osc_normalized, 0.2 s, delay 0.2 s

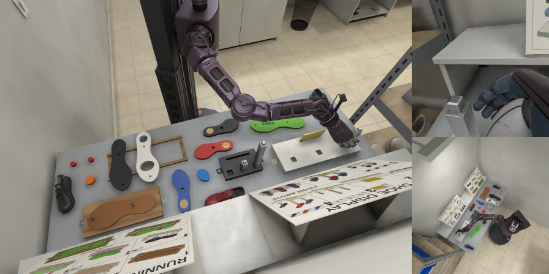R 726 -306 917, 66 36 -66, 46 -89 -3, 36, tips 13 15 105, 18 64 105, 3 64 105, -10 64 102, -23 65 92. Base. Camera 328 -881 1640, -17 51 -84, 97 25 -4

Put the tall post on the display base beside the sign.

[-0.148, -0.058, 0.152, -0.022, -0.053, 0.009, 0.11, 0.000, 0.000, 0.000, 0.000, 0.000, 0.000, 0.000, 0.000, 0.000, 0.000, 0.000, 0.000, 0.000, 0.000, 0.000, 0.000, 0.000, 0.000]
